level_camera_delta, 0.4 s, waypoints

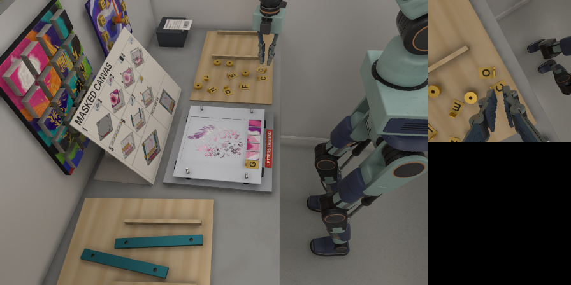R 146 706 936, 0 100 -1, 93 -1 -37, 14. Base. Camera 799, -5 78 62, 100 6 0

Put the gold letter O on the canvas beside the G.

R506526527501525500500 B500500500
